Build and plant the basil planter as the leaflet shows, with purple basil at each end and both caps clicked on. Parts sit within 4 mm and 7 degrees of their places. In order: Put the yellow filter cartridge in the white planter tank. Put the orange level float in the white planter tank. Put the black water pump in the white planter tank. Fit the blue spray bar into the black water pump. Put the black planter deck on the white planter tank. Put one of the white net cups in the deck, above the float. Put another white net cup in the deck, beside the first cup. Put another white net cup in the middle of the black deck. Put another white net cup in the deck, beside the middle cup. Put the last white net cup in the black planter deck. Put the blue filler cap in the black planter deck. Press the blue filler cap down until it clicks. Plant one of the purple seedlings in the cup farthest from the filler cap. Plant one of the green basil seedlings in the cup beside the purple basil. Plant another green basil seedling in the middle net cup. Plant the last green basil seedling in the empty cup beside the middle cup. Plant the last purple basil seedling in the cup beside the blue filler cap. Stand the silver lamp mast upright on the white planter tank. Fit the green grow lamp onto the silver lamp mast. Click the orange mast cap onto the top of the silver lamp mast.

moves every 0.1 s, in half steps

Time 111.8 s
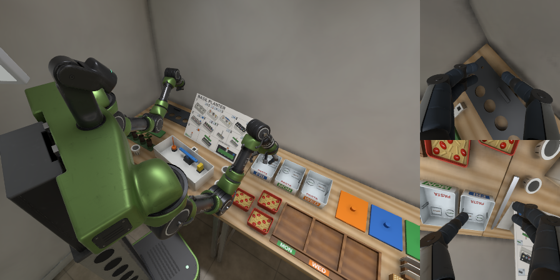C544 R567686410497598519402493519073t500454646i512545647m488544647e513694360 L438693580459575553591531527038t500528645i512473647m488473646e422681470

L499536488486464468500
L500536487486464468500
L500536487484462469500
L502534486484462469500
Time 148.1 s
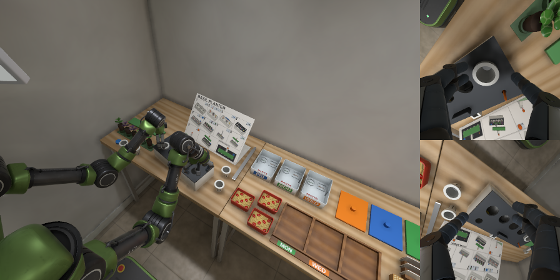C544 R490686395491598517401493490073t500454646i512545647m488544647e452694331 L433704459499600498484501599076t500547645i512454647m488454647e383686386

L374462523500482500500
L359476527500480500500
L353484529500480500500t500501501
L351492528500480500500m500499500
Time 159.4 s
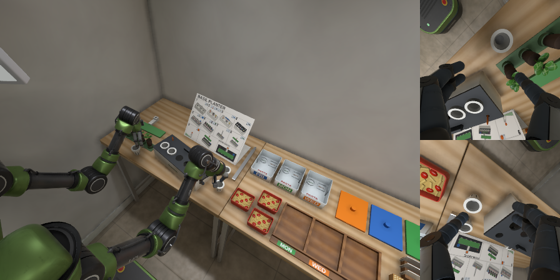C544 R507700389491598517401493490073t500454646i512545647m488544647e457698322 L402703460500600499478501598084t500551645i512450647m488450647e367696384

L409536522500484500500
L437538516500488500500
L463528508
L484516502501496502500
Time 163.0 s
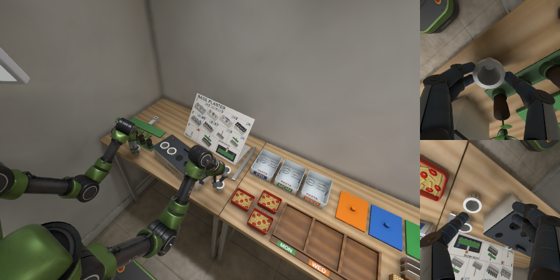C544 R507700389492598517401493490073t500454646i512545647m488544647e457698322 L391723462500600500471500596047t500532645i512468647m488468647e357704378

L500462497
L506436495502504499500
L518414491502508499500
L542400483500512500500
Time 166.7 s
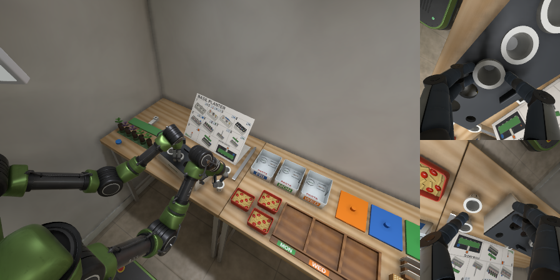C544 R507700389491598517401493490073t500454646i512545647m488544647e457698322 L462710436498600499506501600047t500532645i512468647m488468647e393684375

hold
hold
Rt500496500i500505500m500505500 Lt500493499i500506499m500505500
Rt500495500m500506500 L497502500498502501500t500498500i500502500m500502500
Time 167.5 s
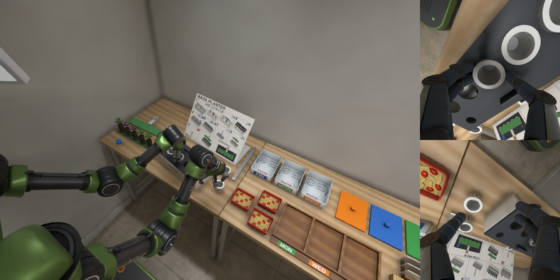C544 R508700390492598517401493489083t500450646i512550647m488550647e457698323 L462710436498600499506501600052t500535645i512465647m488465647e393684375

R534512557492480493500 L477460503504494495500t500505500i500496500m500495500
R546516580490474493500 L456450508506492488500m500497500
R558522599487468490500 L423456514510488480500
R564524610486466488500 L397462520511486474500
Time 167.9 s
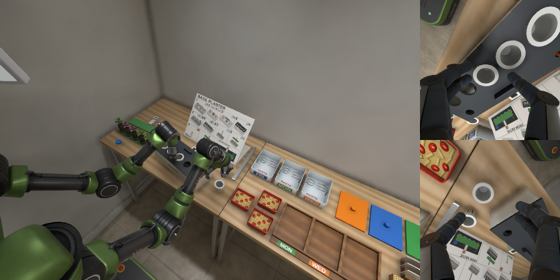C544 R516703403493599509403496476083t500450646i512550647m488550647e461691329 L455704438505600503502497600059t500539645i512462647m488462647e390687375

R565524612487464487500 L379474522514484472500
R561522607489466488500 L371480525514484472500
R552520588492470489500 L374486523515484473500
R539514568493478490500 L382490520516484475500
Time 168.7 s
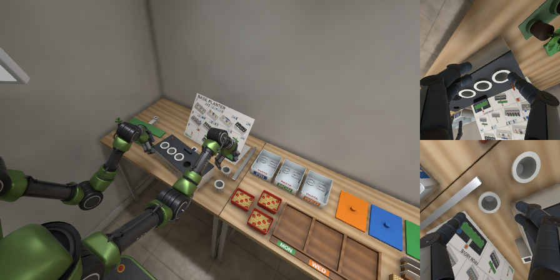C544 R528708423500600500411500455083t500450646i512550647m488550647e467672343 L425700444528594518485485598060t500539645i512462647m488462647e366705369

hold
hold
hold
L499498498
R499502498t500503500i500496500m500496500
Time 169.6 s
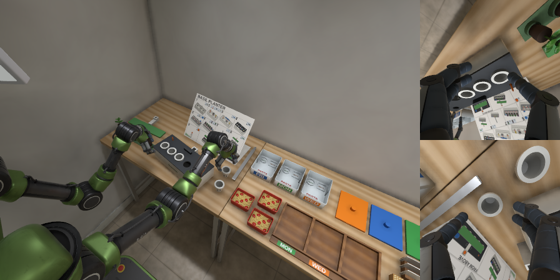C544 R528714423500600500411500455073t500454646i512545647m488544647e467673343 L424700445528594518485485598060t500539645i512462647m488462647e365705369

R497564500t500504500m500495500
R499552498t500504500i500495500m500495500
R498532497t500505500i500495500m500495500
Rt500505500i500495500m500495500
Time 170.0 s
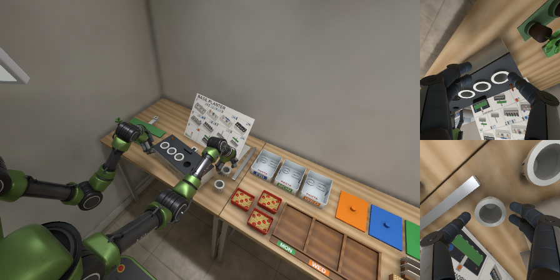C544 R528722424500600500411500454063t500459646i512540647m488539647e467675342 L424700445528594518485485598060t500539645i512462647m488462647e365705369

Rt500505500i500495500m500495500
Rt500505500i500495500m500495500
Rt500505500i500495500m500495500
Rt500505500i500495500m500495500
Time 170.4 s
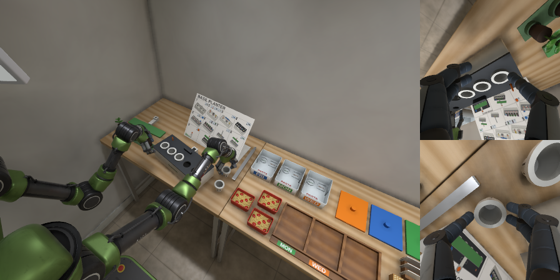C544 R528723423500600500411500454052t500465646i512534647m488533647e466675342 L424700445528594518485485598060t500539645i512462647m488462647e365705369

Rt500505500i500495500m500495500
Rt500501500i500495500m500499500
Rt500502500i500499500m500499500
Rt500506499i500497499m500496499
Rt500510498i500495499m500494499
Rt500510497i500493498m500493498
R499496498t500510498i500492499m500492499
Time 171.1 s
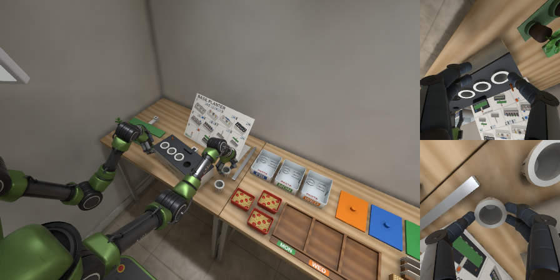C544 R528723423500600500411500454047t500468645i512532647m488532647e466675342 L424700445528594518485485598060t500539645i512462647m488462647e365705369

R499480498
R499458498
R496424498i500492498m500491498
R492396499
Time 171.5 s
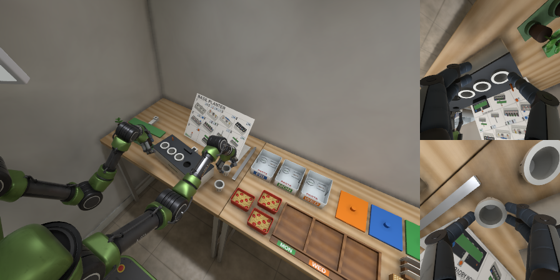C544 R528718424500600500411500454047t500468645i512532647m488532647e467674342 L424700445528594518485485598060t500539645i512462647m488462647e365705369

R473378498
R452374499
R416390499
R389414499
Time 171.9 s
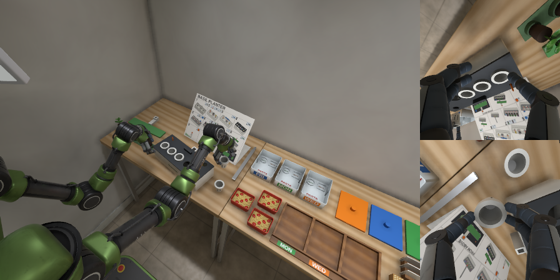C544 R522699424501600501411501454047t500467645i512532646m488531647e465673345 L424700445528594518485485598060t500539645i512462647m488462647e365705369

R364442500
R354464500
R349480500
R346490499
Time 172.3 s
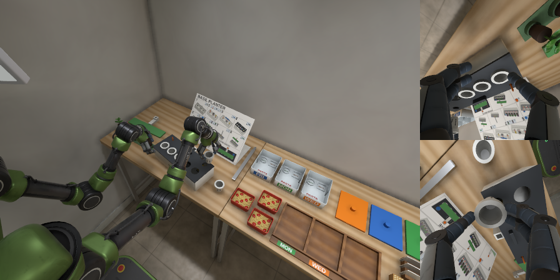C544 R501692424501600501411501454047t500467645i512532646m488531647e455678346 L424700445528594518485485598060t500539645i512462647m488462647e365705369

R349500500
R359508499
R392524500
R430534498
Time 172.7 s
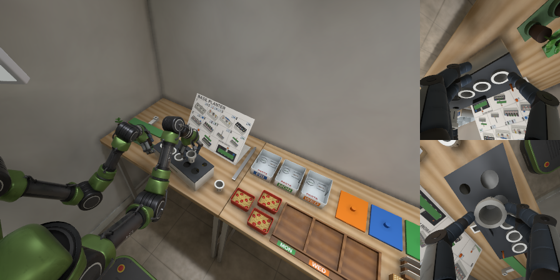C544 R478693425501600500411501454047t500467645i512532646m488531647e443683345 L424700445528594518485485598060t500539645i512462647m488462647e365705369

R465532497
hold
hold
hold
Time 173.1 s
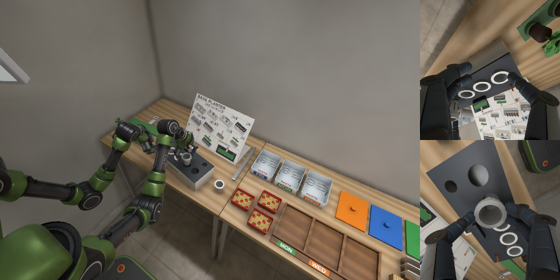C544 R474697425500600500411500455047t500467645i512532646m488531647e441685344 L424700445528594518485485598060t500539645i512462647m488462647e365705369

hold
R499506498503500500500
R497514500
R496520498
R498522497
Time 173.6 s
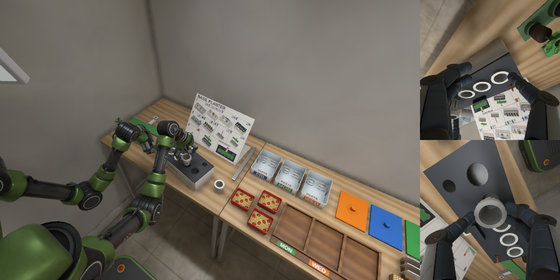C544 R474699425500600501411501454047t500467645i512532646m488531647e441686343 L424700445528594518485485598060t500539645i512462647m488462647e365705369

R498522497
R499526498
R499534498
R500546497
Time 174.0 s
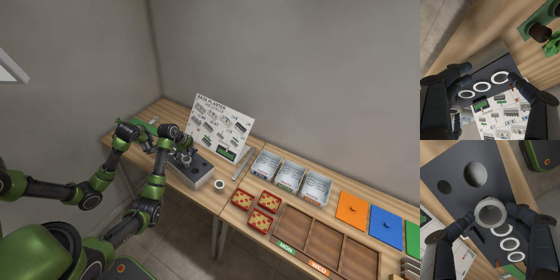C544 R473703425500600501411501455047t500467645i512532646m488531647e440688341 L424700445528594518485485598060t500539645i512462647m488462647e365705369

R500548497
R500544497
R499530498
hold
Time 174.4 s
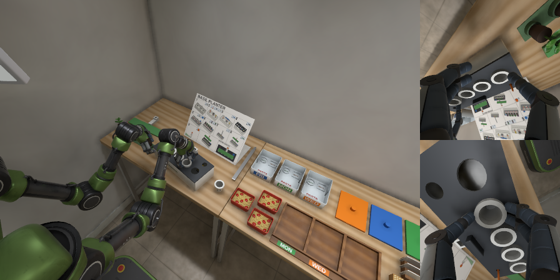C544 R474710425500600501411501455047t500467645i512532646m488531647e440690339 L424700445528594518485485598060t500539645i512462647m488462647e365705369

hold
hold
hold
R500502497500502500500t500505499i500497500m500496500
Rt500501500i500500501m500500501
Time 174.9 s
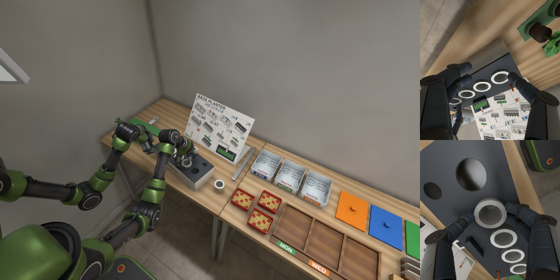C544 R474711425500600501411501455047t500467645i512531646m488531646e440690339 L424700445528594518485485598060t500539645i512462647m488462647e365705369

Rt500499500i500502500m500502500
R499500498t500497500i500503500m500503500
R499488498t500497500i500504500m500504500
R502474496t500492500i500509500m500509500
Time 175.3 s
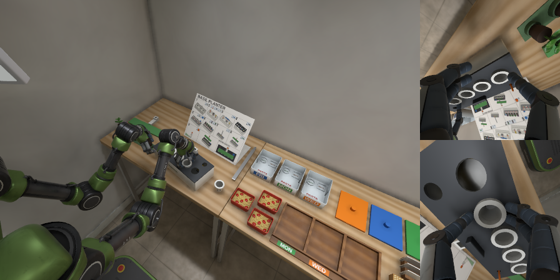C544 R474711425500600501411500455052t500464646i512534646m488533646e440690339 L424700445528594518485485598060t500539645i512462647m488462647e365705369

R521464484502502499500t500485500i500517500m500517500
R547462469502504499500t500486500
R575470453500508500500i500510500
R596478442500510500500
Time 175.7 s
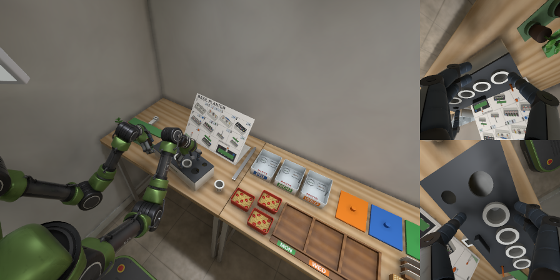C544 R479706421500600502410501457082t500450646i512549646m488549647e443690339 L424700445528594518485485598060t500539645i512462647m488462647e365705369

R609486435498512501500t500499500
R615492433498512501500
R615500430498514501500
R615504430500514500500
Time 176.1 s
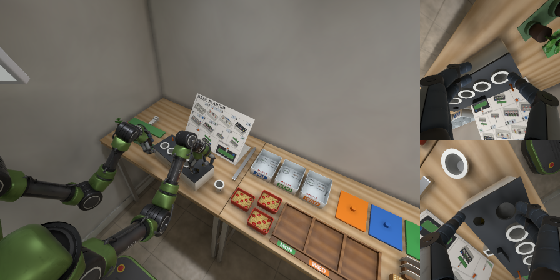C544 R497704411500600501407500463084t500449646i512550646m488550646e451691335 L424700445528594518485485598060t500539645i512462647m488462647e365705369

R612510432500512500500
R604514438499512498500
R584520449499510498500
R559522462
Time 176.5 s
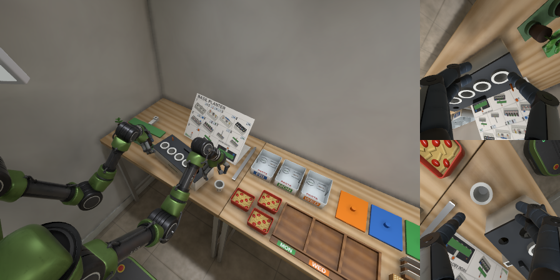C544 R514706402500600501405500469084t500449646i512550646m488550646e458692330 L424700445528594518485485598060t500539645i512462647m488462647e365705369

R535516476500504500500
hold
hold
R500500497
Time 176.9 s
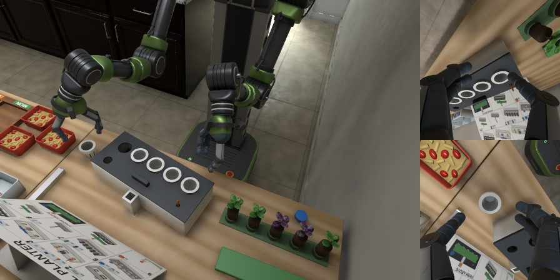C549 R407669400501600500589500546084t500449646i512550646m488550646e452653479 L508661372476594477533485407060t500539645i512462647m488462647e552666457

R501500502
hold
R501502502t500504500i500496500m500496500
R502518499501500502500i500495500m500495500
R504538498t500504500i500495500m500495500
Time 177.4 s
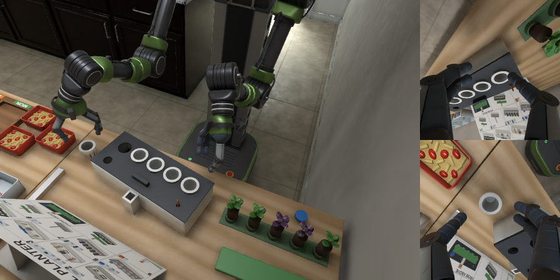C549 R407671399500600500589500546078t500452646i512547646m488547646e452653479 L508661372476594477533485407060t500539645i512462647m488462647e552666457

R504556498t500504500i500495500m500495500
R504566498t500505500i500495500m500495500
R502562499i500495500m500495500
R503550501t500505500i500495500m500495500
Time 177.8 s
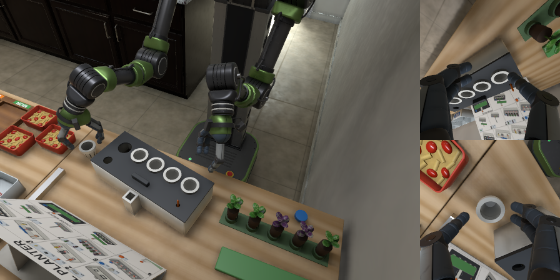C549 R407680399500600500589500546068t500457646i512541646m488541646e453655482 L508661372476594477533485407060t500539645i512462647m488462647e552666457

R503532501t500505500i500495500m500495500
Rt500505500i500495500m500495500
Rt500505500i500495500m500495500
R501500502t500505500i500495500m500495500
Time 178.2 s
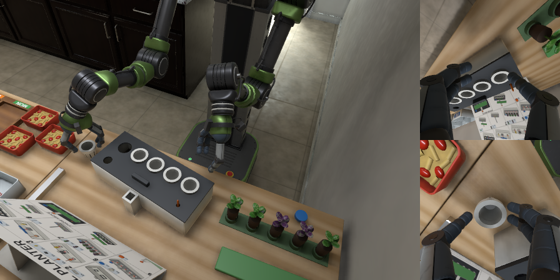C549 R407684399500600500589500546056t500462646i512536646m488536646e454656483 L508661372476594477533485407060t500539645i512462647m488462647e552666457

Rt500505500i500495500m500495500
Rt500505500i500495500m500495500
Rt500505500i500495500m500495500
Rt500501500i500499500m500499500
Rt500504499i500498500m500498500
Rt500507498i500496499m500496499
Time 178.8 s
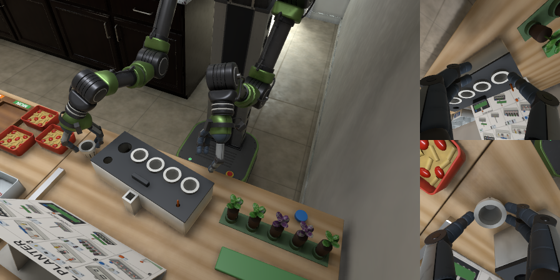C549 R407684399500600500589500546049t500466646i512532647m488532647e454656483 L508661372476594477533485407060t500539645i512462647m488462647e552666457

Rt500510498i500493499m500493499
hold
Ri500492498m500492498
hold
R501494502
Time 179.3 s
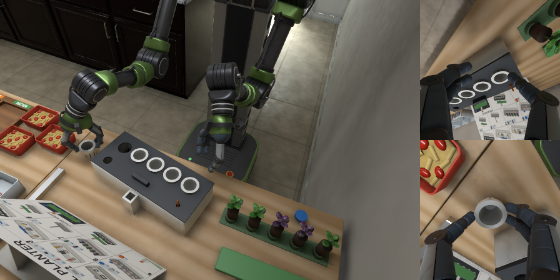C549 R407684399500600500589500546047t500467645i512532646m488532646e454656483 L508661372476594477533485407060t500539645i512462647m488462647e552666457

R501480502
R503458501500496500500
R511428499500490500500
R523402497500484500500
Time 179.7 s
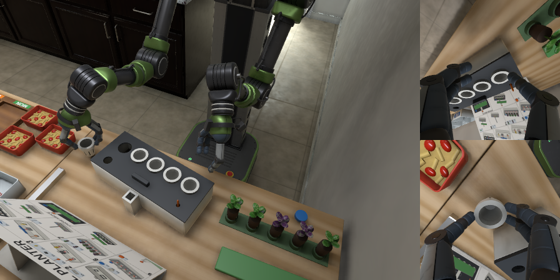C549 R408679399500600500588500548047t500467645i512531646m488531646e453655482 L508661372476594477533485407060t500539645i512462647m488462647e552666457

R546386493500478500500
R571384486500472500500
R598398482502470499500
R618418476502470499500
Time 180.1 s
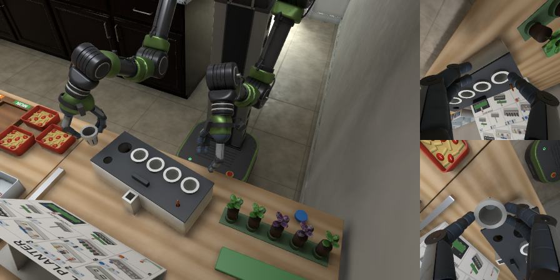C549 R417661397500600500581500559047t500467645i512531646m488531646e455651477 L508661372476594477533485407060t500539645i512462647m488462647e552666457

R632446474502470499500
R632470474500472500500
R608500479500478500500
R576518486500484500500
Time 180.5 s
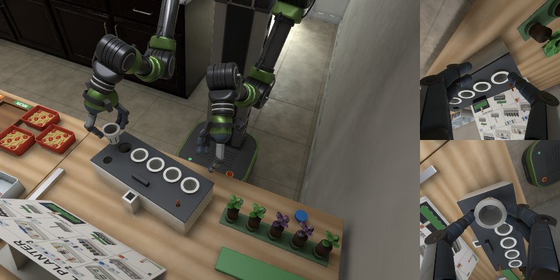C549 R437655392499600500571500570047t500467645i512531646m488531646e463650473 L508661372476594477533485407060t500539645i512462647m488462647e552666457

R541522493
hold
R507506501499498498500
hold
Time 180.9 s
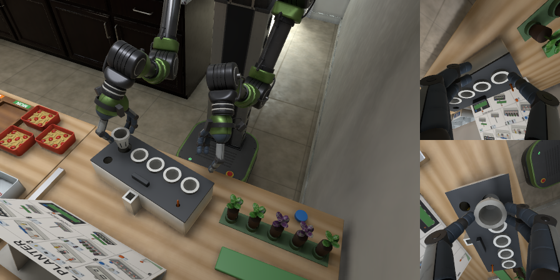C549 R442658391500600501568500573047t500467645i512531646m488531646e466651474 L508661372476594477533485407060t500539645i512462647m488462647e552666457

hold
hold
R501506502
R501514502
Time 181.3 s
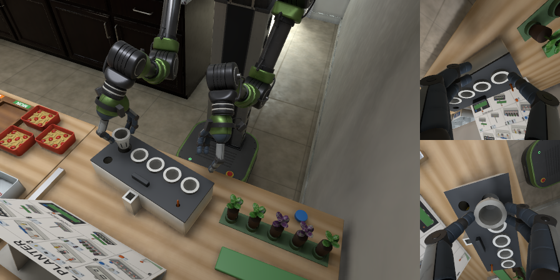C549 R442659391500600500568500573047t500467645i512531646m488531646e466651474 L508661372476594477533485407060t500539645i512462647m488462647e552666457

R501520502
R501520502
R501520502
R502524504
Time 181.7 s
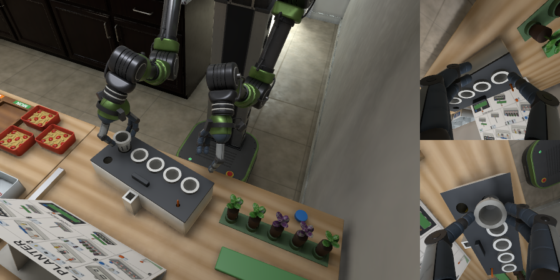C549 R442662391500600500568500573047t500467645i512531646m488531646e466653475 L508661372476594477533485407060t500539645i512462647m488462647e552666457

R502536504
R501546502
R499548503
R499542503
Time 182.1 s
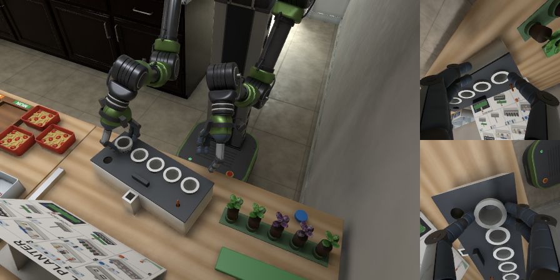C549 R442669391500600500568500573047t500467645i512531646m488531646e466655478 L508661372476594477533485407060t500539645i512462647m488462647e552666457

R499528503
hold
R501504502
hold
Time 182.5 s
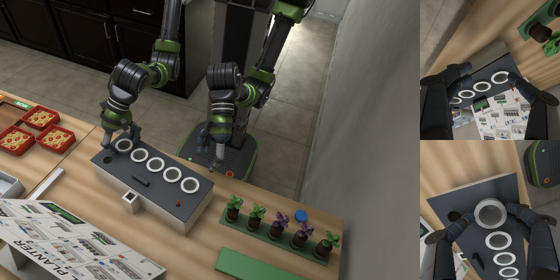C549 R442671391500600500568500573047t500467645i512531646m488531646e466656479 L508660372476594477533485407060t500539645i512462647m488462647e552665457

hold
R501504502502502499500t500505500i500496500m500497500 Lt500504500i500496500m500496500
Rt500499500i500500501m500500501
Rt500498500i500502500m500501500 Lm500497500
R501500502t500497500i500503500m500503500 L503500501
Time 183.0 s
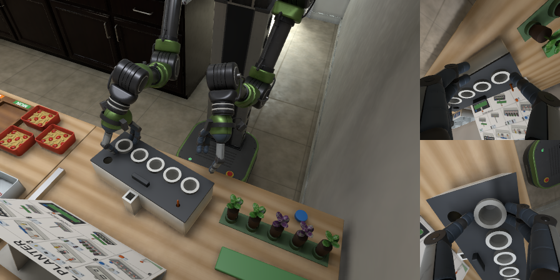C549 R442671391500600500569500573050t500466645i512532646m488532646e466656479 L508661372476594477533485407066t500542645i512459647m488459647e552665457

R499488503t500496500i500504500m500504500 L520504495502496499500
R497470508t500495500i500505500m500506500 L540508486503492496500
R480456528499502498500t500495500m500504500 L572514475506486495500
R460452554496506496500t500498500 L600520467509480491500
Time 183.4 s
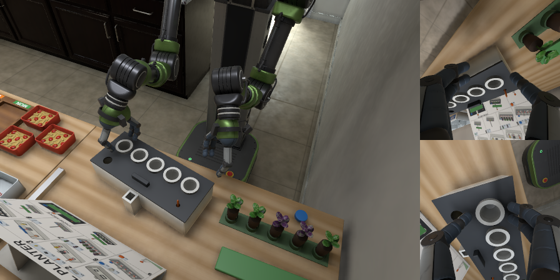C549 R441667393501600500569499572059t500461645i512537646m488537646e466655478 L515662369479595478537487408067t500542645i512459647m488459647e554666456

R438458581495512494500 L621526459512476489500
R421468601493514495500 L630528457512474489500
R413476611492516493500 L636528454514472488500
R409484618492516493500 L638530453514472488500
